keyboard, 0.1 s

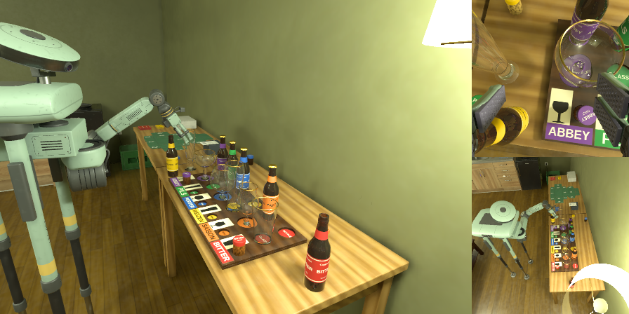R -260 368 1364, 44 85 29, 55 0 -83, 92. Base. Camera 602, 1 33 95, 100 -2 0

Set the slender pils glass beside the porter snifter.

> a3 r9 w22 q1
